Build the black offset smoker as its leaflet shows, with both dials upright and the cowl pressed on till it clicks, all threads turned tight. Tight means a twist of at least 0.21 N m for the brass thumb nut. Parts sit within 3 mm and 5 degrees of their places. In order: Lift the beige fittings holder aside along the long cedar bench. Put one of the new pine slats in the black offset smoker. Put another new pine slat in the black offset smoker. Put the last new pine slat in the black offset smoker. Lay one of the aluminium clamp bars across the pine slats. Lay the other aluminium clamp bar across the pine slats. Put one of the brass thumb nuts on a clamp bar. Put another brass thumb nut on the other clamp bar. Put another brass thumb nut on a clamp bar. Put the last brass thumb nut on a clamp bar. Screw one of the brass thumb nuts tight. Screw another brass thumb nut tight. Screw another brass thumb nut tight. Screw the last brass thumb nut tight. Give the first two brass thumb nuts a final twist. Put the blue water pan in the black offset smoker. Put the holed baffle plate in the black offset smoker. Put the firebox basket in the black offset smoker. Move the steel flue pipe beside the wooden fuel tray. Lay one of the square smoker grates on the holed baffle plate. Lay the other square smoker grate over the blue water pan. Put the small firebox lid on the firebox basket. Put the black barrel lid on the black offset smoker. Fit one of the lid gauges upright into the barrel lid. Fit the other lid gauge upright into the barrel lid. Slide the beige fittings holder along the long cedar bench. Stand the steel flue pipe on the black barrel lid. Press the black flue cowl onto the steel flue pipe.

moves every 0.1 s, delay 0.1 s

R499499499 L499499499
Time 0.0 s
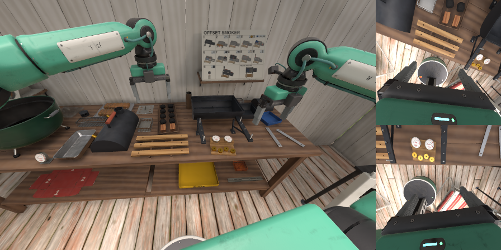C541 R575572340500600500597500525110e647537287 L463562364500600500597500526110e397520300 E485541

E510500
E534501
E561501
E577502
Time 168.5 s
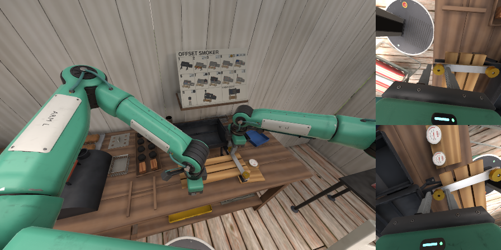C541 R556629351500600499525499403036e630557299 L503630304500600500468500595036e425538336 E506541

R499499499501444500500e499498501 L499499499501443500500
R499499499501444500500 L499499499500444500500
R499499499500444499500 L500499499500444500500
R499499499500444499500 L500499499500444500500e499502501
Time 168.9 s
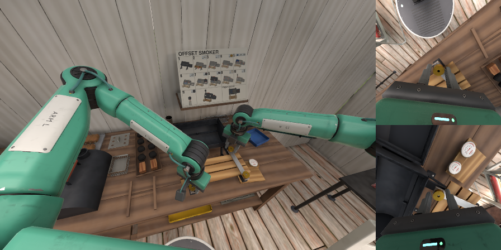C541 R556629351501600500583499445036e629556299 L503629304500600500413500549036e425539337 E506541

R500499499500444500500 L499499499500444500500
R500499499501444500500 L499499499500444500500
R499500499501458500500 L499500499500458500500e499503500
R499499499500480500500 L499500499500480500500
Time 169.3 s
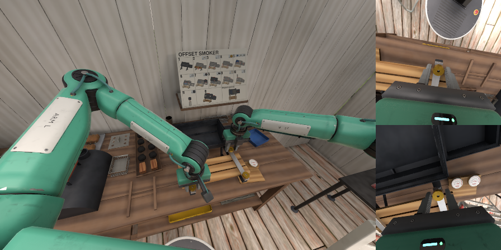C541 R556629351501600500597499524036e629557299 L503630304500600500405500468036e424541337 E506541

hold
R499499499500500500464 L500499499500500500464
hold
hold
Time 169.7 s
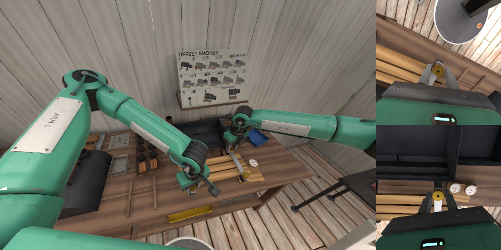C541 R556630351501600500591499541027e629557299 L503630304500600500412500452028e424541337 E506541

hold
hold
R500499500500515499500 L500499500501515500500
R500499499500537500500e497498502 L500499500501537500500
R500499499500552500500 L500499500500552500500
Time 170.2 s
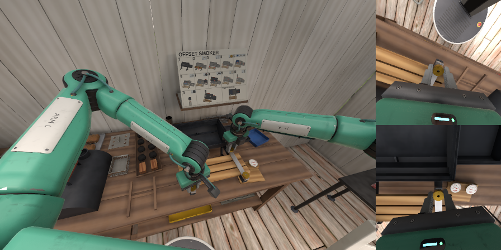C541 R556630351501600500594499533026e629557299 L503630304500600500409500459028e425540337 E506541

R500499499500556500500 L500499500500556500500e499497500
R499499499500556500500 L500499500500557500500
R499499499499556500500 L500499500500557499500e500496499
R499499499499556500500 L501499500500557499500
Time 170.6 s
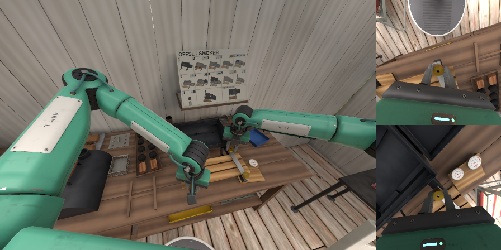C541 R556630351501600500590499456026e629557299 L503630304499600500407500536028e425540337 E506541

R499499499499556500500e499500501 L501499499500557499500e499500500
R498499500500556500500 L501499499500557499500e499498500
R498499500500557500500 L501499499500557499500
R498498500500557501500 L501499499500557499500
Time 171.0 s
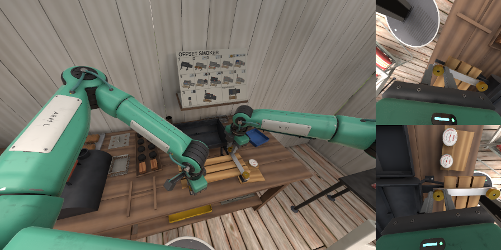C541 R556630351501600500528499404026e630556299 L503630304499600500464499593028e425538337 E506541

R498498500500556501500 L502499499499557499500e502498499
R498498501500556501500e499500501 L502499498499557499500e502497499
R498498501500556501500 L501499498500557499500
R498498501500556501500 L501499498499558499500
